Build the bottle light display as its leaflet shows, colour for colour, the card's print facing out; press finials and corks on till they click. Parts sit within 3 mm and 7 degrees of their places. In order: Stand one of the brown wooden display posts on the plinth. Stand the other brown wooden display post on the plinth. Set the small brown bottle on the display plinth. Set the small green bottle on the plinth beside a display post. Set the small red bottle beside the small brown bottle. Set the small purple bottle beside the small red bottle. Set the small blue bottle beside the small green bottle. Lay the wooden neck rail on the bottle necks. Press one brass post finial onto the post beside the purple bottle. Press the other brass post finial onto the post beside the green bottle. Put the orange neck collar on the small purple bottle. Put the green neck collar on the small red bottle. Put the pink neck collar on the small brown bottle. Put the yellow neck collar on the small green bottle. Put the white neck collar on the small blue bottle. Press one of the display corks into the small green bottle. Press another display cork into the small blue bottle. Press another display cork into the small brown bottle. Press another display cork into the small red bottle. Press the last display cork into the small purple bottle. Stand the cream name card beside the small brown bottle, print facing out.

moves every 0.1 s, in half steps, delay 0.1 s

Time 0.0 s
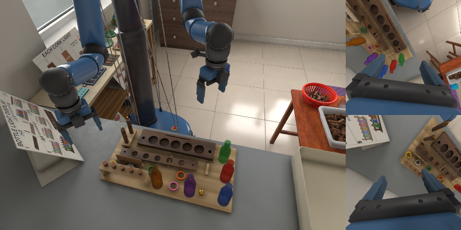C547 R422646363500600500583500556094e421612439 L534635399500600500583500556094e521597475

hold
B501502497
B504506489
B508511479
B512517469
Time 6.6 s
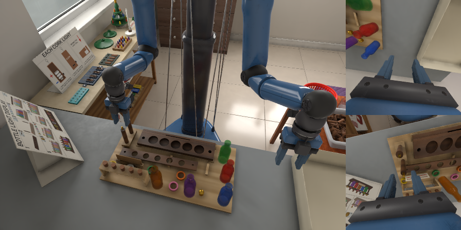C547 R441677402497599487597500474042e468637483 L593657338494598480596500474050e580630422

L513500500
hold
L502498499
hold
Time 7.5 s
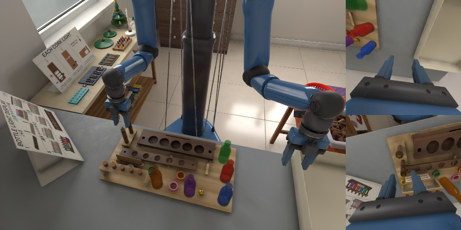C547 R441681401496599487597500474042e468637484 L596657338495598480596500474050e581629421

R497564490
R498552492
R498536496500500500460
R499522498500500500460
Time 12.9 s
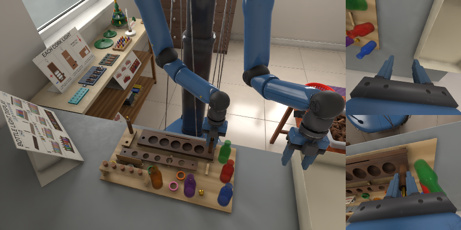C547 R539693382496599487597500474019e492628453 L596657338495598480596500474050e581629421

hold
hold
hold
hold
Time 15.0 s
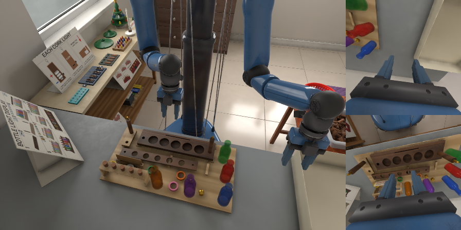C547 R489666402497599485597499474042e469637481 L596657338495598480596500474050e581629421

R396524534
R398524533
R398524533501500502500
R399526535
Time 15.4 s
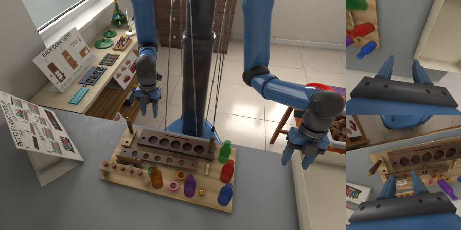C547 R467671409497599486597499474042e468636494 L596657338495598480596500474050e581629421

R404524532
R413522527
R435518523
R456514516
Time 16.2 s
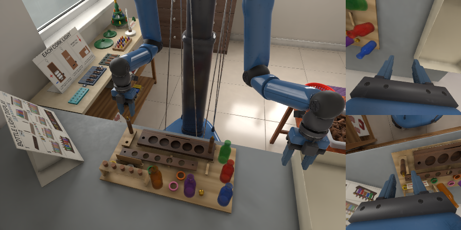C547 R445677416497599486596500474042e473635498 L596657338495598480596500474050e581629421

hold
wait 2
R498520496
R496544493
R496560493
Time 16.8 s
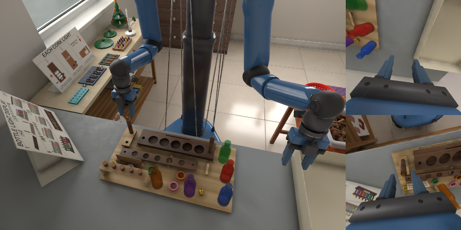C547 R445681415496599486596500474042e473635498 L596657338495598480596500474050e581629421

R498564492
R498554492
R499536494500500500460
R499522498500500500460
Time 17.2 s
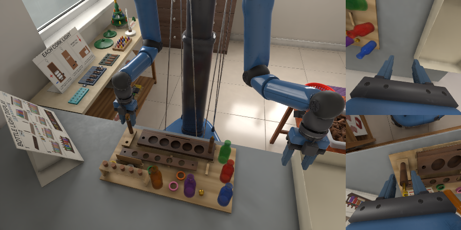C547 R444693413497599487596500474042e473636497 L596657338495598480596500474050e581629421

R500512500500500500460
R500506500
R500500500500500500468
hold
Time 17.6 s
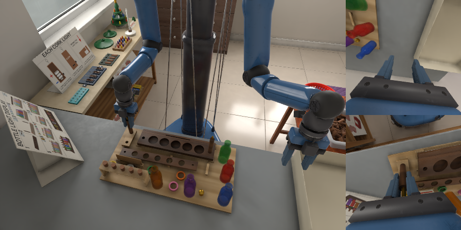C547 R444695413497599487596500474019e473636497 L596657338495598480596500474050e581629421

hold
R500500500
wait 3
R500478500
R502456499
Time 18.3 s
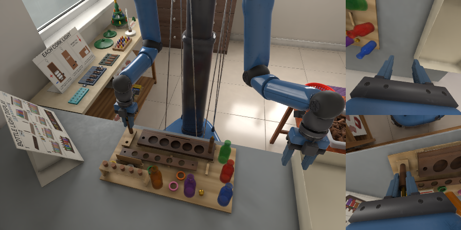C547 R444693413497599487596500474019e473636497 L596657338495598480596500474050e581629421

R509446495
R520446490
R533458481500498500500
R542476473
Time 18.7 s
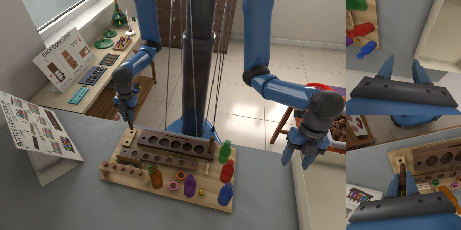C547 R448682411496599486597500474019e471636495 L596657338495598480596500474050e581629421

R550500470
R550520470
R537526476
R526524484
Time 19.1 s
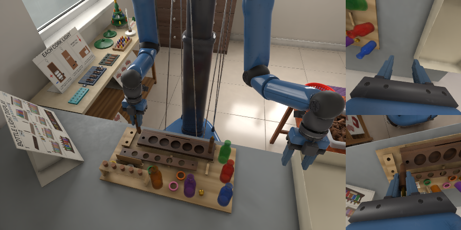C547 R458685405496599487597500474019e469636491 L596657338495598480596500474050e581629421

R514518493
R507510496
hold
hold
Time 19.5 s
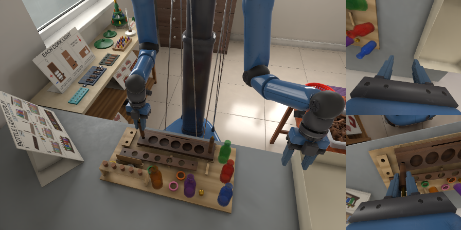C547 R460688403497599486597500474019e469636491 L596657338495598480596500474050e581629421

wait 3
R500504500
R500508500
R500512500
R500516500
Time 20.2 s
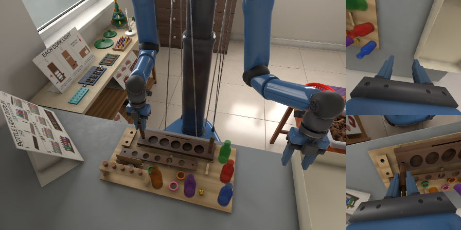C547 R460689403497599486597500474019e469636491 L596657338495598480596500474050e581629421

R500520500
R500518500
hold
hold
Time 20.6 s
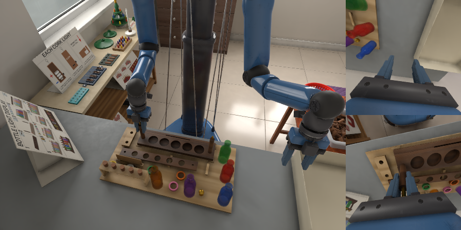C547 R460693403497599487597500474019e469636491 L596657338495598480596500474050e581629421

hold
R500500500
R500500500500500500510
R500500500500500500508
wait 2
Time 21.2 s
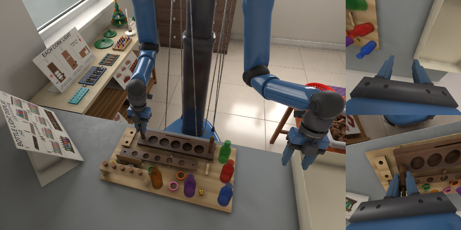C547 R460693403497599487597500474021e469636491 L596657338495598480596500474050e581629421

hold
hold
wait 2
R502482504
R503460505
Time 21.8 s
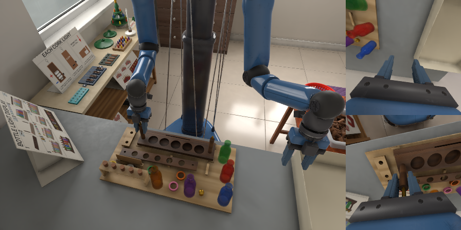C547 R460691403497599486597500474027e469636491 L596657338495598480596500474050e581629421

R503434510
R503416510500500500521
R506416499498500501500
R512424485
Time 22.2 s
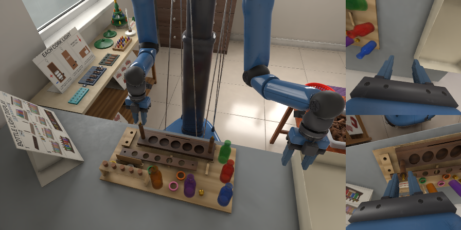C547 R461675405496599485597500474027e469636491 L596657338495598480596500474050e581629421

R517444464498500501500
R521466444496500500500
R525486426494500501500
R530500415494500501500
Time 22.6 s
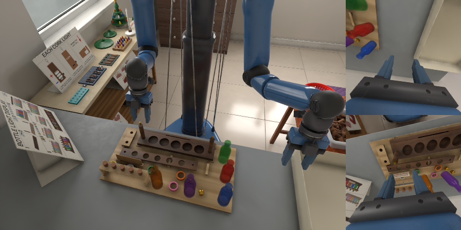C547 R466666393495598482597500474048e468636479 L596657338495598480596500474050e581629421

R532510406494500501500
R531514400494500501500
R532516397494500501500
R533516399494500501500
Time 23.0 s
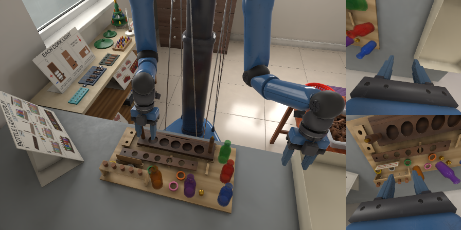C547 R473669371494597479597500474048e470634461 L596657338495598480596500474050e581629421

R531516405494500501500
R527516414
R521512437496500500500
R513508460
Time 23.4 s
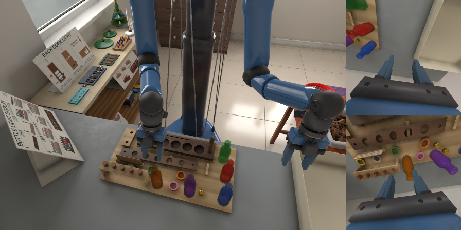C547 R479673353493597476597500474048e473628446 L596658338495598480596500474050e581629421

R506506477
R502504487
R502502495
hold
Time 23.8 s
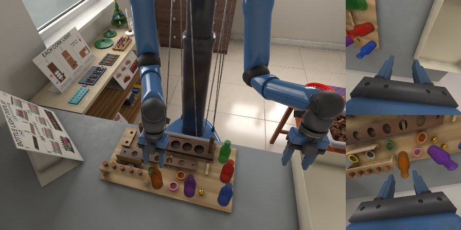C547 R480674349494597475597500474048e474627443 L596657338495598480596500474050e581629421

hold
hold
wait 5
R499518494
R498536488
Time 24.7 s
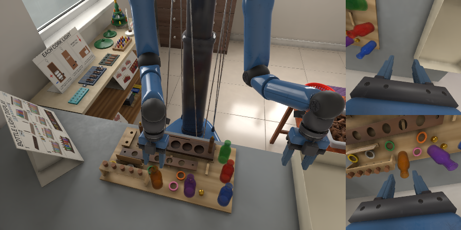C547 R480676349494597475597500474048e474627443 L596657338495598480596500474050e581629421

R498538488
R498532492500500500460
R497522495498500501460
R498512496498500501460
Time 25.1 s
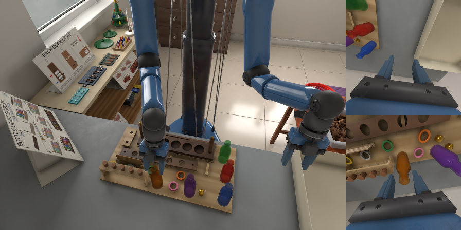C547 R480683347493597475597500474047e474626441 L596657338495598480596500474050e581629421

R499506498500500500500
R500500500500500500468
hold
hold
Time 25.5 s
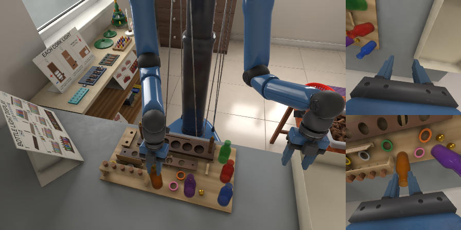C547 R480684347493597475597500474025e474626441 L596657338495598480596500474050e581629421

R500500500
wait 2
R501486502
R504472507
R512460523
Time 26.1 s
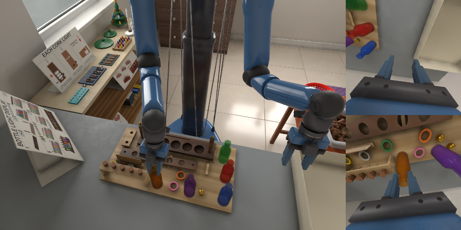C547 R480682347493597475597500474025e474626441 L596657338495598480596500474050e581630421

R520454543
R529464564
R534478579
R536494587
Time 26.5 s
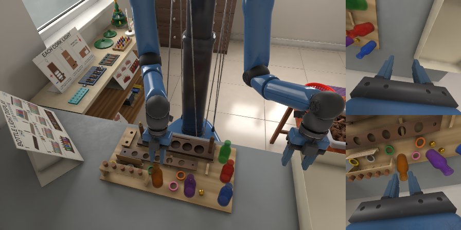C547 R485673358493596474597500474016e475631452 L596657338495598480596500474050e581629421

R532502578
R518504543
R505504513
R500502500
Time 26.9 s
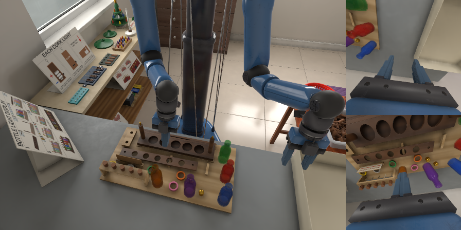C547 R490673370493596474597500474000e474633461 L596657338495598480596500474050e581629421

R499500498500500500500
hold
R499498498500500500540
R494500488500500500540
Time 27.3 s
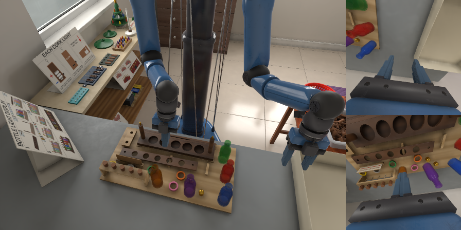C547 R490673370493596474597500474000e474633461 L596657338495598480596500474050e581629421

R488500472500500500540
R477498451500500500540
R469496437500500500540
R469496437500500500539
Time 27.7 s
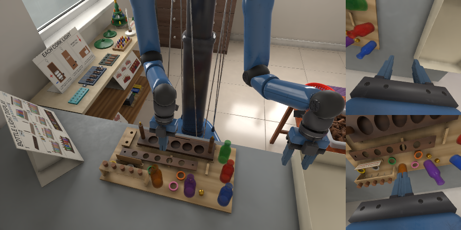C547 R486673362493596474597500474016e474631452 L596657338495598480596500474050e581629421

R474496446
R481498463
R488502477
R494504488
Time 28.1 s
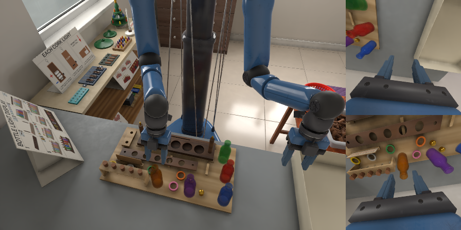C547 R481673352493597475597500474048e474627444 L596657338495598480596500474050e581630421

R496504493
hold
hold
hold
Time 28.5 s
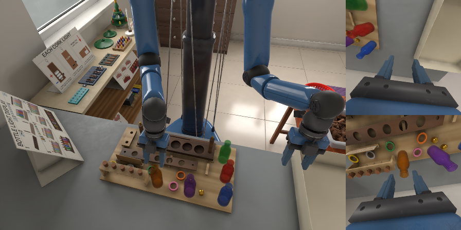C547 R480674350493596475597500474048e474627444 L596657338495598480596500474050e581629421

hold
hold
R500520496
R500538491
R499540489
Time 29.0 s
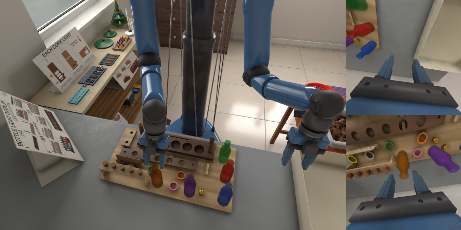C547 R480678349493596475597500474048e474627443 L596657338495598480596500474050e581629421

R497532490500500500460
R497522495500500500460
R499512498500500500460
R500506500500500500460
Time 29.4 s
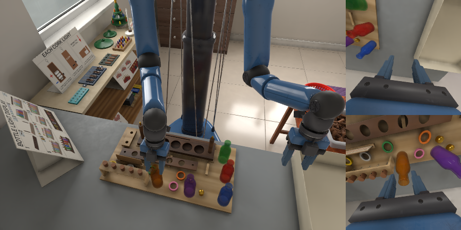C547 R480684348493597475597500474028e474626442 L596657338495598480596500474050e581629421

R500500500500500500472
hold
hold
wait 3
R502488504
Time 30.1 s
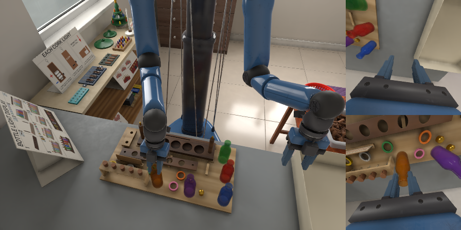C547 R480684348493597475597500474025e474626442 L596657338495598480596500474050e581629421

R502474508
R510460524
R519454542
R526460559
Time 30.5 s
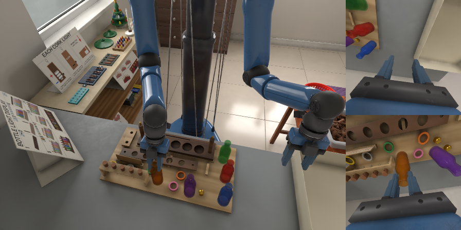C547 R482677351493597475597500474025e474628446 L596658338495598480596500474050e581629421

R531474572
R535492581500500500500
R536504587
R538508591
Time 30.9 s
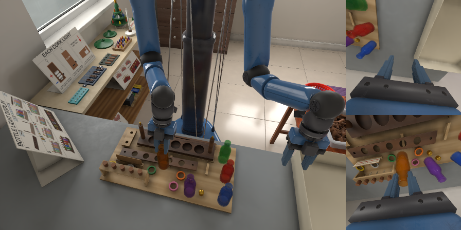C547 R489673367493596474597500474025e474633461 L596657338495598480596500474050e581629421

R537508589
R534508579
R530508570
R521508550
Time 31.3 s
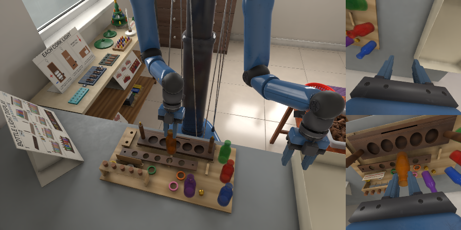C547 R497675386493596474597500474025e472636475 L596657338495598480596500474050e581629421

R514506531
R507504519
R504502512
hold
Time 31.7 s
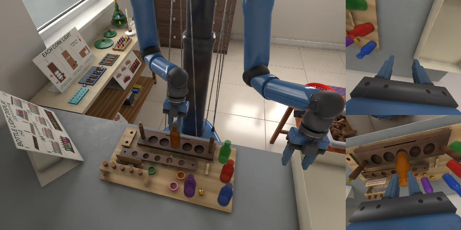C547 R499676393493596475597500474025e471636479 L596657338495598480596500474050e581629421

hold
hold
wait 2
R500504500
R502508499
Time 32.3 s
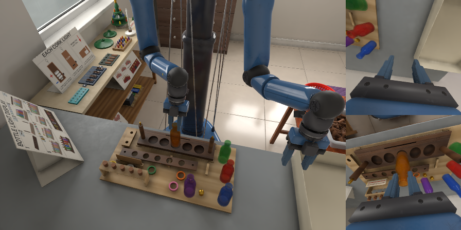C547 R499677393493596475597500474025e471636479 L596657338495598480596500474050e581629421

R501514502
R500516500
R500518500
R500516500
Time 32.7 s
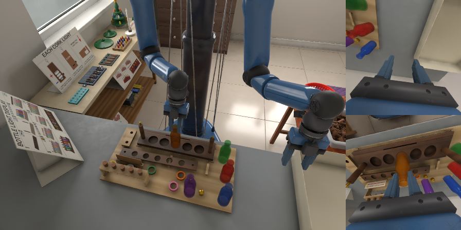C547 R500680393493597475597500474025e470636479 L596657338495598480596500474050e581629421

R501508502
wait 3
R500500500500500500510
R500500500500500500508
hold
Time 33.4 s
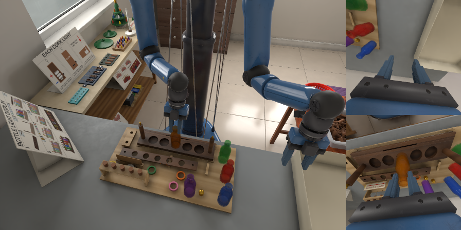C547 R500682393493597475597500474025e470636479 L596657338495598480596500474050e581629421

hold
hold
hold
hold
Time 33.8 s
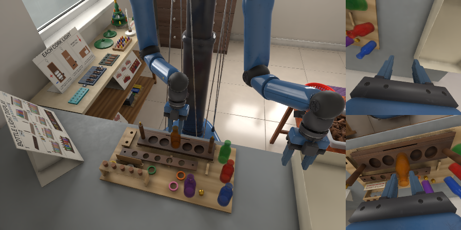C547 R500682393493597475597500474033e470636479 L596657338495598480596500474050e581629421

hold
R500484504
R502466508
R512452510502500499500
R523448510504500498515
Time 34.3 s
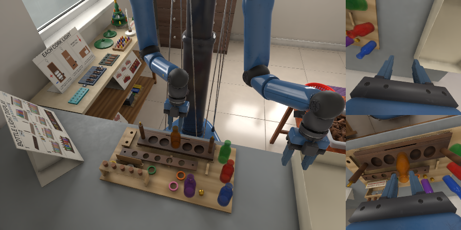C547 R501675394493597475597500474033e471636479 L596657338495598480596500474050e581629421

R538454503506500499500
R551466494508500498500
R571480481510500497500
R588496470514500497500
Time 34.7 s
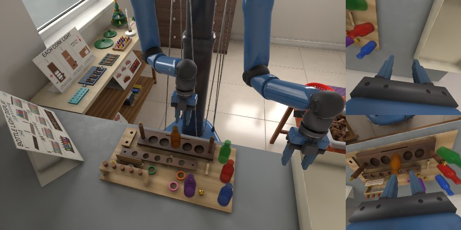C547 R512668393495598480597500474047e477635470 L596657338495598480596500474050e581629421

R593508463516500496500
R594514460517500493500
R594516460515500494500
R591516459512500496500
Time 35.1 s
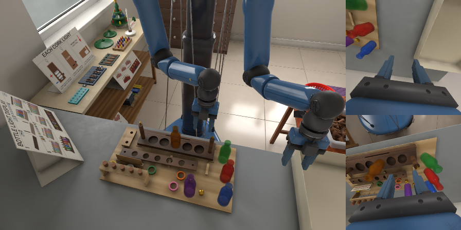C547 R533670384497600493596501474048e490628453 L596657338495598480597500474050e581630421

R588516461509500495500
R578516464507500496500
R558512472505500497500
R536508483
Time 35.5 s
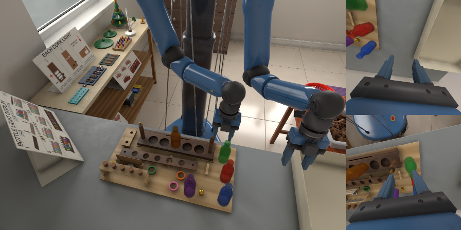C547 R550674377499600499596501474048e502618441 L596657338495598480596500474050e581629421

R520506490501500497500
R511504494
hold
hold
